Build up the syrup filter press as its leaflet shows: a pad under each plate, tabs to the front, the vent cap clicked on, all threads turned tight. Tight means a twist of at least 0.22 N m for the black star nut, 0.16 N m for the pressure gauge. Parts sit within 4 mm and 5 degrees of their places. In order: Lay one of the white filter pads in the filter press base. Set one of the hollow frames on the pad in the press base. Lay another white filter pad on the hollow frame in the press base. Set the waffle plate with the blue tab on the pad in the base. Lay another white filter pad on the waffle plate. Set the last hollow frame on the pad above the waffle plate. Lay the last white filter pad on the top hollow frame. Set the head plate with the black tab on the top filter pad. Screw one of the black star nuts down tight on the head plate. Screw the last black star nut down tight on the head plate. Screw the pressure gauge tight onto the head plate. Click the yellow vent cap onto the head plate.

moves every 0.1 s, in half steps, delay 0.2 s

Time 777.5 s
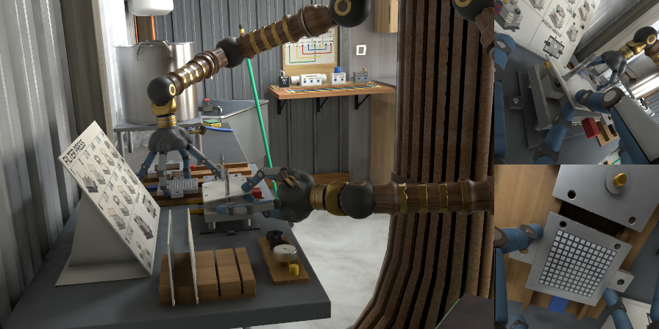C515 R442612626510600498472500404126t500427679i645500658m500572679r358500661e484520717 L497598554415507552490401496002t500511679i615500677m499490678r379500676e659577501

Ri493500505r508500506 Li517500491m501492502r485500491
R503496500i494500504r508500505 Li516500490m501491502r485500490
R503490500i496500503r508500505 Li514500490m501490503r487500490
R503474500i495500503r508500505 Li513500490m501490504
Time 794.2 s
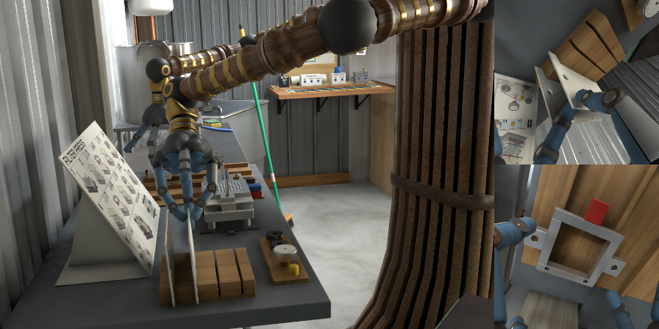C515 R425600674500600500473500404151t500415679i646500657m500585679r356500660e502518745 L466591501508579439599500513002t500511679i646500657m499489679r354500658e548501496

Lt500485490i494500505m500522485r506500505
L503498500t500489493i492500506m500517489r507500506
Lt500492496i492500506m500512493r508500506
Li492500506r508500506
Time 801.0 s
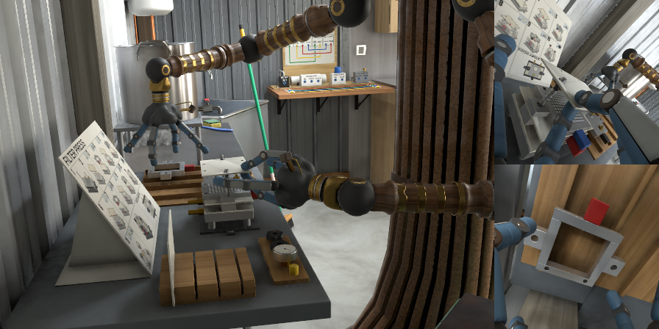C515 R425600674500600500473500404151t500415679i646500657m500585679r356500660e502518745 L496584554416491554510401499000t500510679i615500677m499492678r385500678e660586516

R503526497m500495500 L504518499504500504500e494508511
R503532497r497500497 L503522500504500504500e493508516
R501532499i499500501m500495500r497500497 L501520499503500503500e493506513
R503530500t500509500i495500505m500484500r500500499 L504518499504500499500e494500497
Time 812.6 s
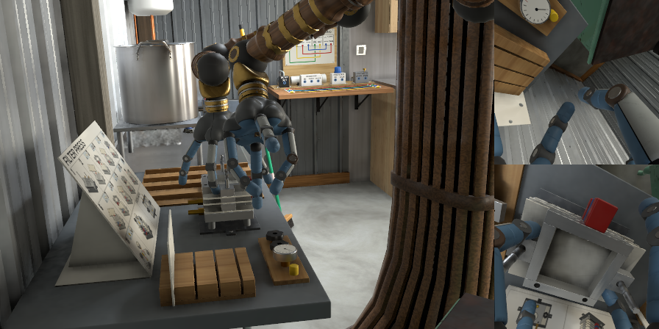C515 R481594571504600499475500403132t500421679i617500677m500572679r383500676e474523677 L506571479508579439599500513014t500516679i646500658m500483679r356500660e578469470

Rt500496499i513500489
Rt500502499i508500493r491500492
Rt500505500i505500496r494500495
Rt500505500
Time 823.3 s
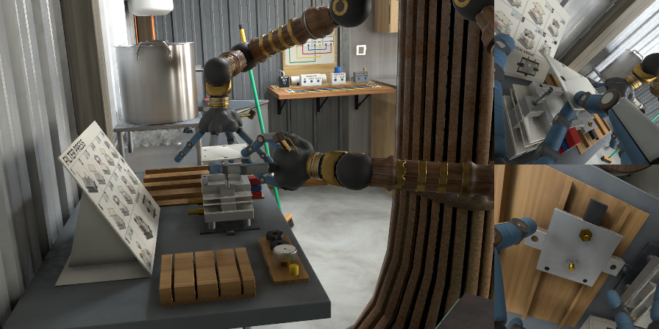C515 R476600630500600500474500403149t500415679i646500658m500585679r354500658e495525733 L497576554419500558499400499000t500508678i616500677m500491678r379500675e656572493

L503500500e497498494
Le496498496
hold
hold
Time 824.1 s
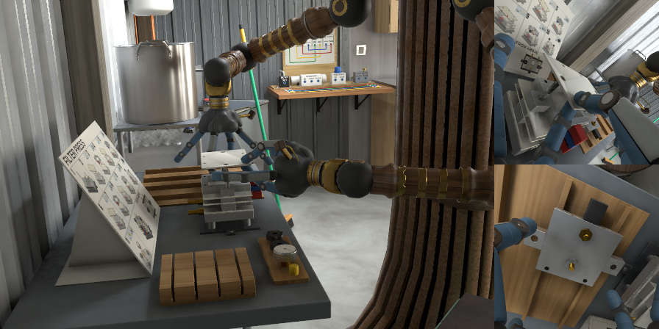C515 R476600630500600500474500403149t500415679i646500658m500585679r354500658e495525733 L497580554418499557500400498000t500508678i616500677m500491678r379500675e657575497

L503516500
L503514500
L503508500
hold
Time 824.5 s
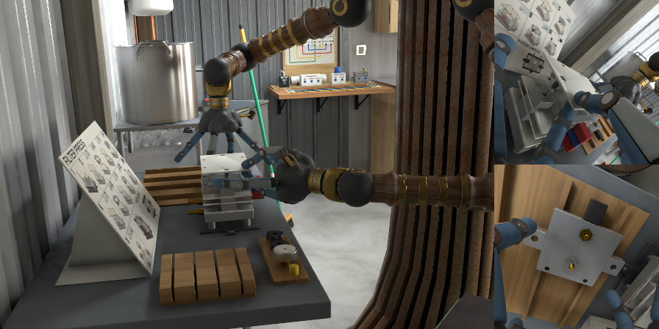C515 R476600630500600500474500403149t500415679i646500658m500585679r354500658e495525733 L497583554417497556501400496000t500508678i616500677m500491678r379500675e659579504

hold
hold
R503512500t500505500m500495500 L503506500500500497500t500480487m500529479r501500500
R503528500 L501512499501500493500
R503534500t500501500m501500500 L501514499501500490500
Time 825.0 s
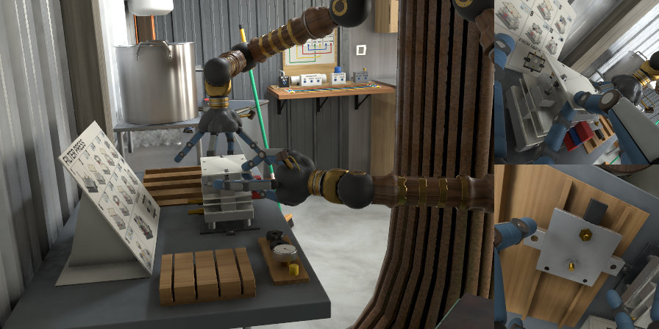C515 R476600630500600500474500403149t500415679i646500658m500585679r354500658e495525733 L497584554417497556501400497000t500508678i616500677m500491678r379500675e659580504

R501534501t500505500i498500502m500492500r501500501 L501514501503500489500t500480486m500530478r503500501
R503532500t500499500i501500500m500499500r500500499 L503514500503500489500
R501526499t500501500i499500500m500496500r500499500 L503510500500500492500t500484490m500523484
R503514500t500509500i498500502m500485499r502500502 L503502500t500495497m500508495r499500500
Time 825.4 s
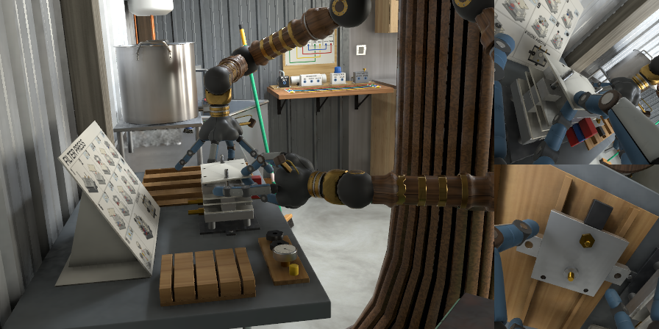C515 R476607630500600500474500403142t500419679i646500658m500581679r354500658e496529732 L496588554417502556494400495000t500508678i616500677m501491678r381500676e658576499

Rt500503500i500500499m500495500r498500498 L503494500501500499500t500501500m500499500r498500499
Rt500507500m500495500 L503494500t500501500m500499500r498500499
R501498501t500503500i503500497m500491500 Lt500502500m500499500
Rt500513499i500500499m500476497r501500501 Lt500502499m500498499
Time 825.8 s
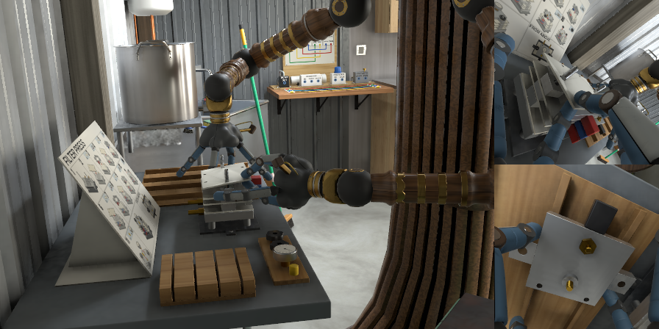C515 R476611630500600500474500403128t500425679i642500661m500572679r357500660e497531732 L497589554418506556490401495000t500509679i616500677m501490678r382500676e657573495

Rt500521497i497500503m500464492r505500504 Lt500506499i506500497m500495499r495500497
Rt500522497i494500505m500464492r508500506 Li516500491m499494500r485500491
Rt500526496i494500505m500462491r509500507 Lt500504501i517500491m499493502r483500490
Ri494500505r508500506 Li516500490m500492503r484500490
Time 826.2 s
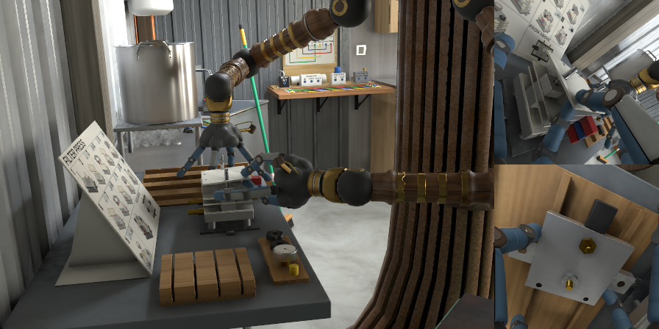C515 R476611630500600500474500403124t500426679i638500664m500570679r359500662e497531732 L497588554418506556489401494004t500512678i616500676m501489677r380500675e657573494

Ri495500504r508500505 Li513500491m500492503r487500490
R501496499r504500503 Li512500491m501492503r491500493
R501490499 Li509500493m501491504r494500495
R503474500i499500501r503500502 Li506500495m501491504r497500497
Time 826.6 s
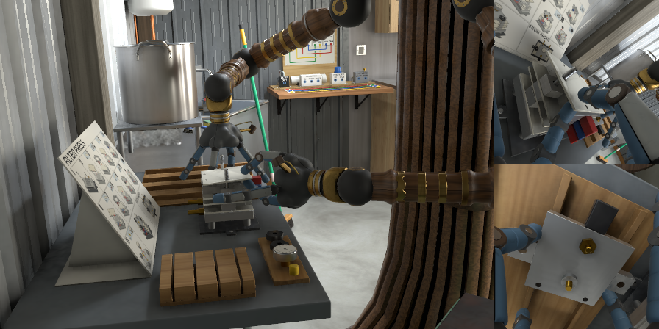C515 R476611630500600500474500403123t500426679i632500669m500570679r369500670e497531732 L497588554418506556489401495010t500516679i636500665m499487677r361500663e657573494

R501456501i498500501r501500500 Lm502490504r499500499
R503450500 Lm502490504
R503450500500498500500 Lr496500496
R501468499 Lm503490505r496500496
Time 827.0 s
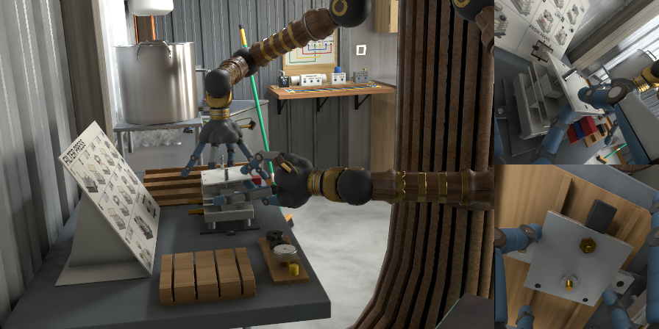C515 R476607630500600500474500404123t500426679i629500671m499569679r375500673e497529732 L497588554418506556489401494012t500516679i645500658m499485677r357500660e657573494

R501486499e493490496
Re494494497 Lm503490504
Lr496500496
R503492500 L504502501m504490504
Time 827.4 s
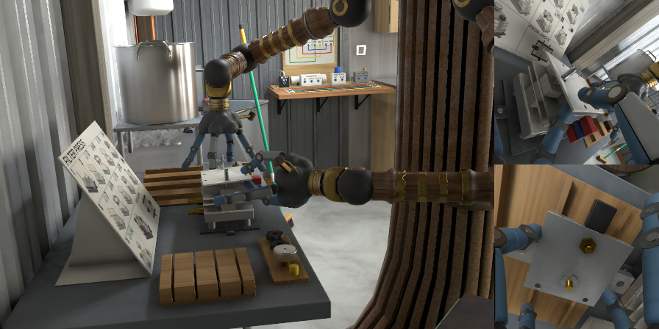C515 R476601630500600500475500403123t500426679i623500675m499569679r377500675e495526732 L497588554418506556489401494013t500516679i646500658m499484679r357500660e657573494

R503472500 L524502495m504490504r497500497
R501450499 L547500487497500500500
R504424496 L553484471486508497500m502496501e538464473
R507406490499500499500 L552470458473520493500m499505498e516438440
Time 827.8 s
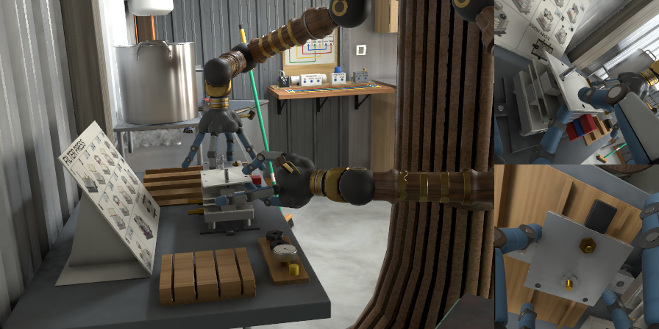C515 R476599630500600500475500403123t500426679i623500675m499569679r377500675e495525733 L499589554418506556489401495019t500517679i646500658m501478681r357500660e659572494

R508400474496500499500 L532462450463528489500m498508497r497500497e483424420
R509406459496500499500 L508456449456532488500m498508497e452430423
R511420438497502497500i506500496m502463491 L494454449455534486500e430426423
R510438418497504497500 L489456451455534486500r497500497e417402413
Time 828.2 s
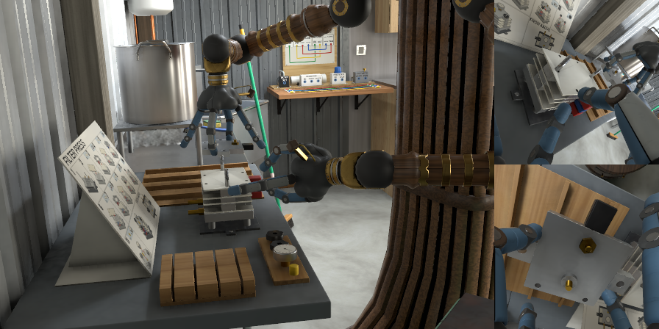C515 R477581627500600498474498403123t500426679i623500675m499569679r377500675e491517732 L509584546425521563485402515019t500516679i646500658m502478681r358500661e664560483

R509456405500506497500e445480405 L490456453455534489500
R507468401503508497500e448480396 L490456456453536491500r497500497
R507480398e456486390 L488456458456538493500r497500497
R510490398501500499500e465492390 L487458462459540493500r497500497
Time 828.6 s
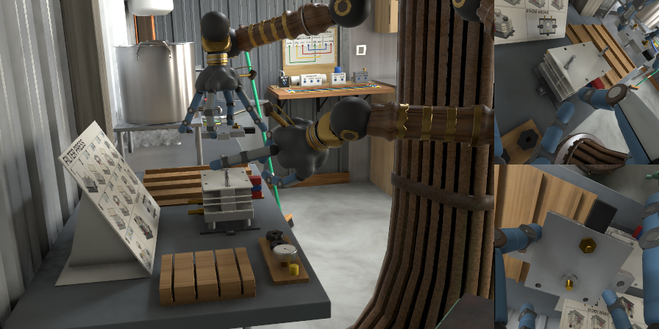C515 R478568610502600497471498404123t500426679i624500674m500569679r377500675e480512715 L507576534447551567484416552014t500516679i646500658m501483679r359500662e647539465

R509500399501496499500e472494389 L485464463460540495500r494500494
R509508402500492500500e480498394 L484466465462542496500
R509520414499492501500e489506411 L481472465462544496500
R508530432499492501500e496514432 L480478466460544498500
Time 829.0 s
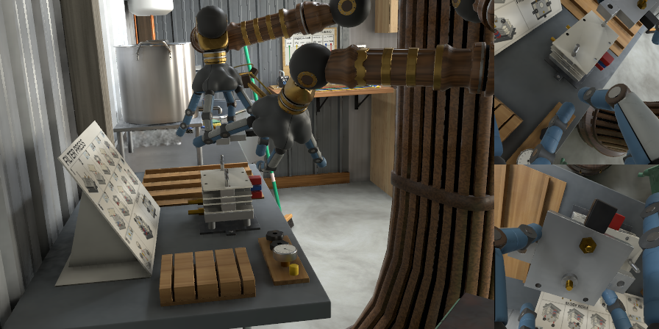C515 R480566587504600500470501405123t500426679i624500674m500569679r377500675e472509690 L505568525469574560501438578014t500516679i646500658m501483679r361500664e627515455

R504536465e502522460 L478482465460542498500
R501534493e504520490 L480486463458540498500
R501518504e503512503 L480494463456538496500
R500500506497500500500e501504501 L478500462456536496500
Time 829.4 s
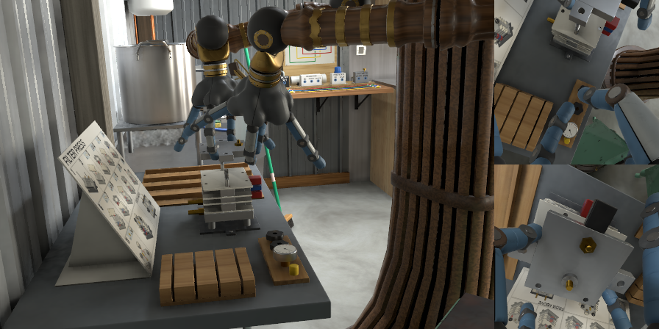C515 R481573571504600501475502403123t500426679i624500674m500569679r377500675e471511675 L500563515489590542529462588014t500516679i646500658m501483679r360500663e609497455

L480512461456534496500
L483526463460530498500
L490538476473518499500
L498540490487506502500
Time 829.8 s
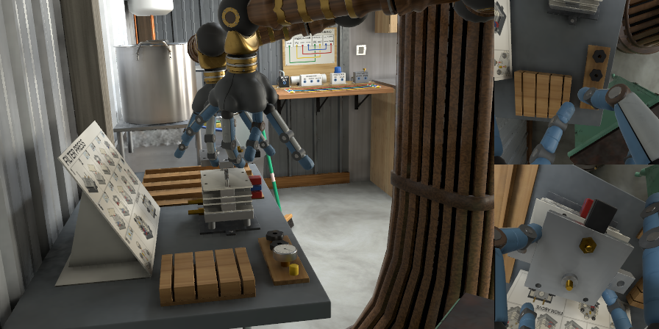C515 R481576571504600499475500403123t500426679i624500674m500569679r377500675e471513676 L496564505499599512554490584014t500516679i646500658m501483679r360500663e594483460

L504526499
hold
hold
hold
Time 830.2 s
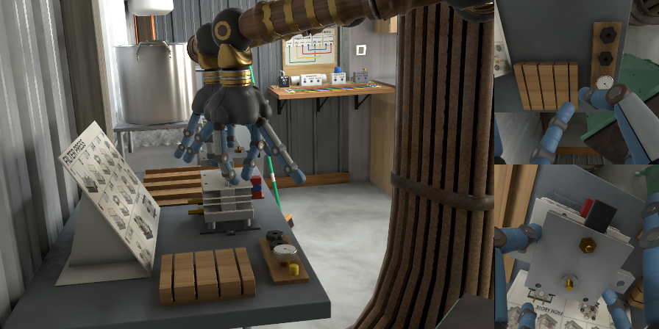C515 R481576571504600499475500403123t500426679i624500674m500569679r377500675e471513676 L494571501500600500561500579014t500516679i646500658m501483679r360500663e590483462

hold
hold
L500500503
R501494504
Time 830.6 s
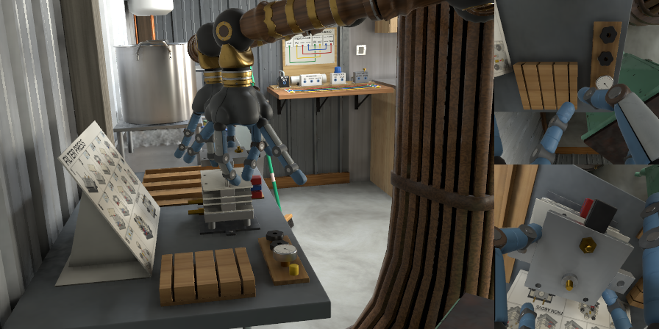C515 R481576571504600499475500403123t500426679i624500674m500569679r377500675e471513676 L494571501500600500561500580014t500516679i646500658m501483679r360500663e590483462

L501498504
hold
hold
hold
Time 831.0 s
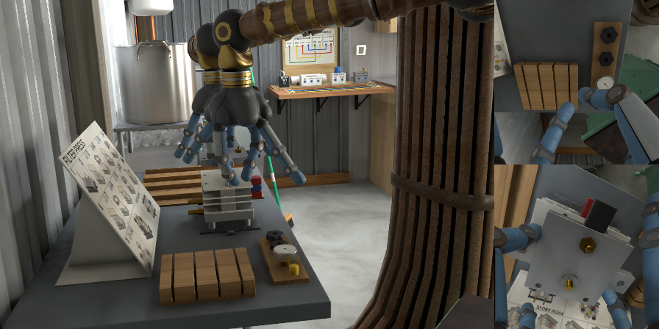C515 R481576571504600499475500403123t500426679i624500674m500569679r377500675e471513676 L494572501500600500561500580014t500516679i646500658m501483679r360500663e590483462

R501496501
R501502501
R503504503
R503504503
R501504501
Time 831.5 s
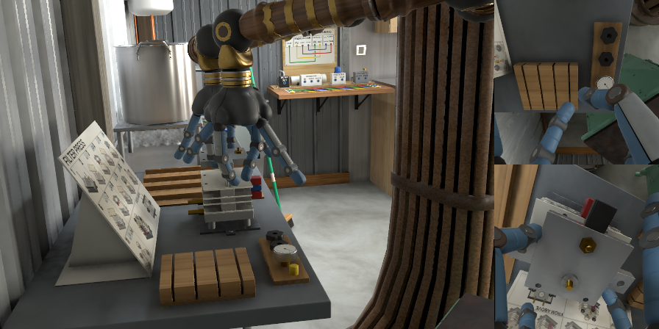C515 R481577571504600499475500403123t500426679i624500674m500569679r377500675e471514676 L494572501500600500561500580014t500516679i646500658m501483679r360500663e590483462

R501506501
R503506500
R501504501
R503504503
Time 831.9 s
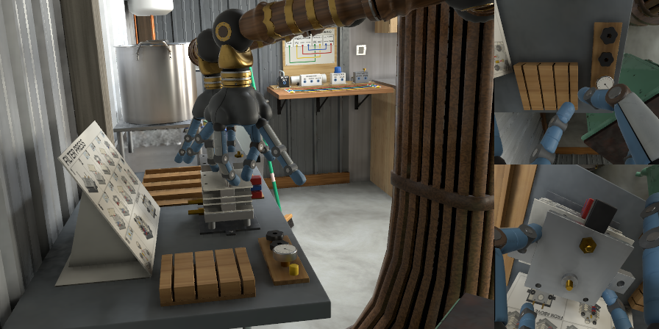C515 R481580571504600499475500403123t500426679i624500674m500569679r377500675e472515676 L494572501500600500561500580014t500516679i646500658m501483679r360500663e590483462

R503504503
R503504503
R501504501
R501506501
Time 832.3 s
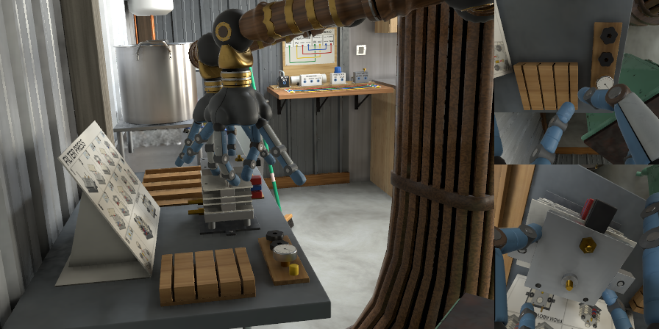C515 R481582571504600499475500403123t500426679i624500674m500569679r377500675e472517676 L494572501500600500561500580014t500516679i646500658m501483679r360500663e590483462

R501506501
R503504503
R503504503e500502494
R501504501e499498496
